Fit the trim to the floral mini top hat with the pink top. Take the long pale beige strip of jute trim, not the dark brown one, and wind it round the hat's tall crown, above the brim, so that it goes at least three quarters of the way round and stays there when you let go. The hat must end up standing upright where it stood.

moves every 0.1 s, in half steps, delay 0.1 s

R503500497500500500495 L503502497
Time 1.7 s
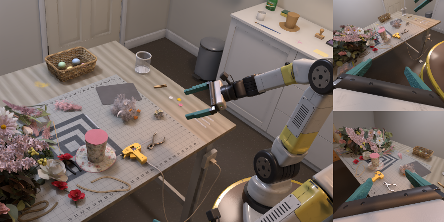C539 R549728546415552510496475597110e641637476 L533727404462562569590542512110e628638387

R492498494500500503500 L503502497
R473498489501500504485
R450500482501500507500
R426500474501500510485
R412504468501500513500
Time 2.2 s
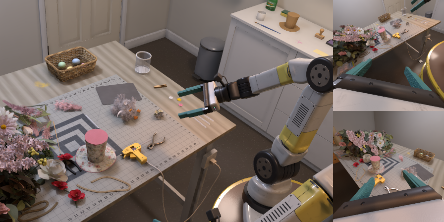C539 R540728543413548510497474597086e641637479 L533727404462562568590542512110e629638388

R408508461501500513490
R408514455503502511500
R409518451501502510491
R412522448498504507500
R415522445494506505492
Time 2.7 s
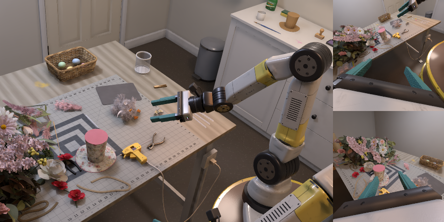C539 R513732533409540511500474596066e631638494 L533727404462562568590542512110e629638388

R438520454494506503500
R470512474
R489504486
R492504488500502500500
R492506488
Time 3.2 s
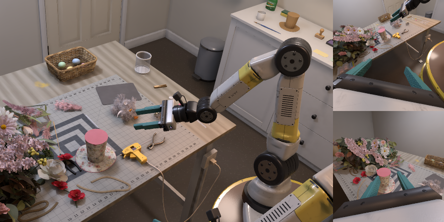C539 R501735525409539513504477597058e620640503 L533727404462562568590542512110e629638388

R492506488499500501500e463508513
R492504488499500501500e459506503
R490504487e458506496
R490506487499502499500e456506492
R490506487e455506487
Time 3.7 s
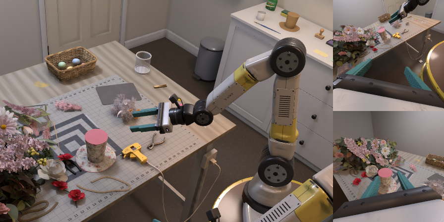C539 R498737523409539513504478597058e616640502 L533727404462562568590542512110e629638388

R492502488e454506480
R492500488e454506477
R490502487499502501500e454506477
R492504488e451508475
R491504484500502500490e450508467
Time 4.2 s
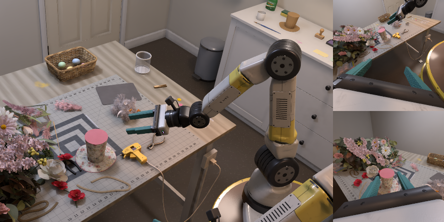C539 R495738521409540514506479598058e611640497 L533727404462562568590542512110e629638388

R481508474500502500500e434512442
R470516465497504500500e415518413
R462518459497504500500e411526397
R457522455496506498490e410538384
R449532443494508497500e404556360
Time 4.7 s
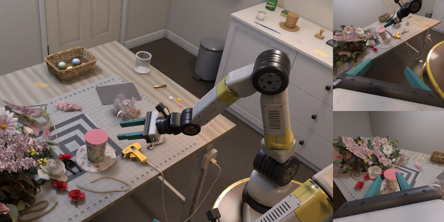C539 R485743512410541515509482598038e595644474 L533727404462562568590542512110e629638388

R441540432493508496489e407574352
R438548429492508491500e419582370
R441554432490510490493e432580402
R444560435489512488500e440576428
R448566436488512484500e442572447
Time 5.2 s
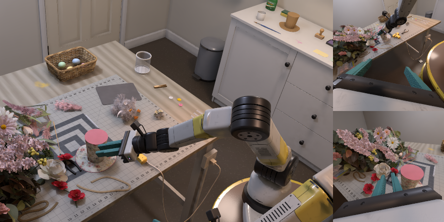C539 R469755496415549518515489598020e581659444 L533727404462562568590542513110e629638388

R451574442485512481500e441564473
R457580452486514480500e436554502
R466586469485514478500e430542533
R476580484486510480500e431534552
R489558497492506486500e445524552
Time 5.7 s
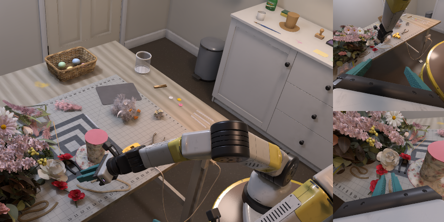C539 R456777484428566520526498597020e569673436 L533727404462562568590542513110e629638388

R497534500496502493500
R504516499497500497500
hold
hold
hold
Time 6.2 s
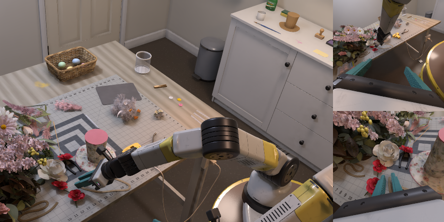C539 R455784484432571519527500596020e563676441 L533727404462562568590542512110e629638388

hold
hold
R504502496
hold
R506502497
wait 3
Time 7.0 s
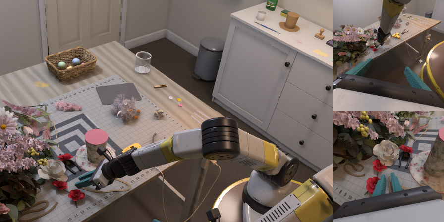C539 R456784484432571519527500596020e563676441 L533727404462562568590542512110e629638388

R503504497
R501510499501500499500
R501512499
R501512499
R503512497
R503510497
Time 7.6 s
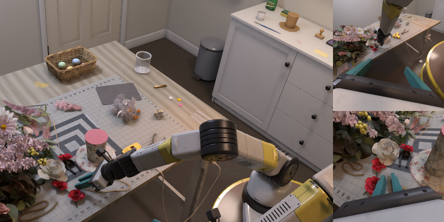C539 R455786484432571520527500596020e562677440 L533727404462562568590542512110e629638388

R503508497
R503500497
L501502499
hold
hold
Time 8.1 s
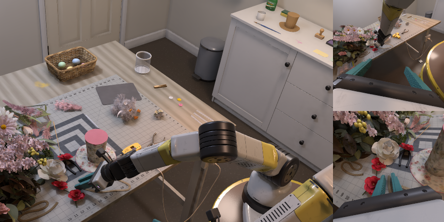C539 R455787484432571520527500596020e562678440 L533727404462562568590542512110e629638388

hold
hold
R504500499500500500480
R503502497
R503502497
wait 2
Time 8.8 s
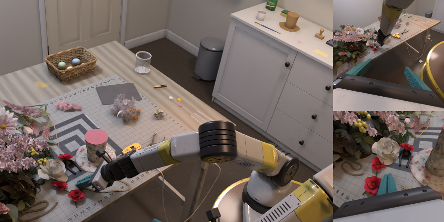C539 R455787484432571520527500596002e562678440 L533727404462562568590542512110e629638388

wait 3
R502486496501500501500
R499470493500502503500
R497454494499506501500
R496442498499508501500
R494426503496512501500
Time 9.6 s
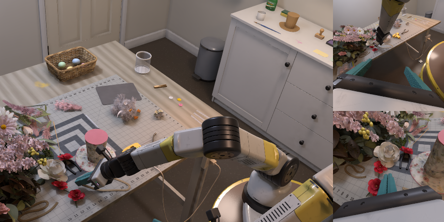C539 R454779484432570521530501595002e566671444 L533727404462562569590542512110e629638388

R493414507494518503500
R493404513493522504500
R492402515491526505500
R492402521490528507500
R494404525490532507500
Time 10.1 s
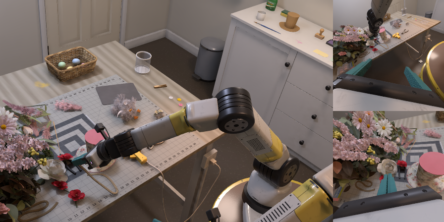C539 R451754488434569529548509587002e574658459 L533727404462562569590542512110e629638388

R495408530491532508500
R496414531493532510500e491498534
R496418534493532510500e485502534
R498420538493532510500
R497426541494532511500
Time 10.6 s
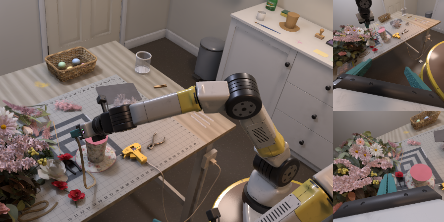C539 R449731496439568541569520570001e577655465 L533727404462562569590542512110e629638388

R497432541495530513500
R502440542495530513500e470518518
R503444544495532513500e464522520
R503450550495532513500e461526512
R504458548497530511500
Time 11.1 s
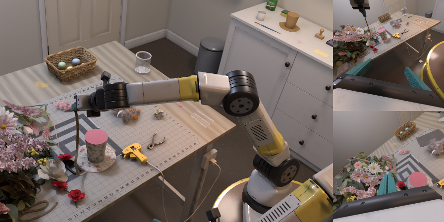C539 R449711510447564556585533542001e574656468 L533727404462562568590542512110e629638388

R507464548498530513500
R508470550498532513500
R511478550500532514500e453536517
R513486551501532513500
R514494550501530513500
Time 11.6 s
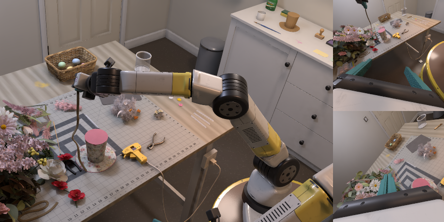C539 R450703525459560569588544515001e568660470 L533727404462562568590542512110e629638388

R514502547501528513500
R516508543503524511500
R516512537503522509500
R513514529503518506500
R512514522503514506500
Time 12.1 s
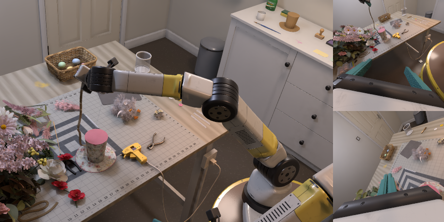C539 R453704537470556577585552495001e564664470 L533727404462562568590542512110e629638388

R511512514501510504500
R510508507500508503500
R507504502
hold
hold
